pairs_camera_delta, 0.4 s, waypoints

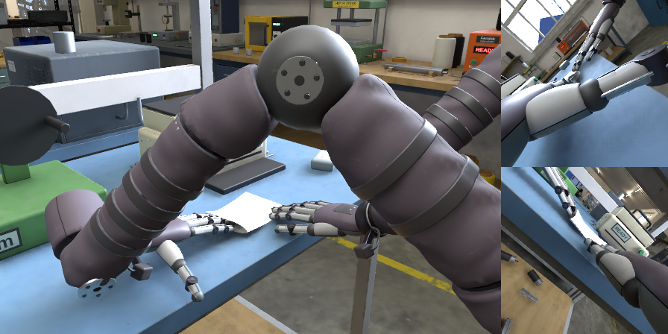R 132 180 825, -16 77 62, -70 -53 48, 34, tips 62 118 83, 27 162 107, 4 173 113, -18 161 111, -41 136 96. L -119 195 761, 14 77 62, -66 54 -52, 114, tips 138 6 31, 27 -159 110, 4 -171 116, -18 -161 111, -41 -135 98. Camera 1300, 0 -93 -37

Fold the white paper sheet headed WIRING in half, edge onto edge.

R: position x=+1 y=+3 z=+1 rotation rx=-0.7 ry=+0.3 rz=-0.9 grip=-16 thumb thumb_x=+0 thumb_y=+0 thumb_z=+0 index index_x=+1 index_y=-5 index_z=+6 middle middle_x=+1 middle_y=-7 middle_z=+7 ring ring_x=+0 ring_y=+0 ring_z=+0 little little_x=+0 little_y=+0 little_z=+1 | L: position x=+3 y=-11 z=-30 rotation rx=-0.1 ry=-3.1 rz=-1.4 thumb thumb_x=+0 thumb_y=+0 thumb_z=+0 index index_x=+0 index_y=+0 index_z=+0 middle middle_x=+0 middle_y=+0 middle_z=+0 ring ring_x=+0 ring_y=+0 ring_z=+0 little little_x=+0 little_y=-1 little_z=-1
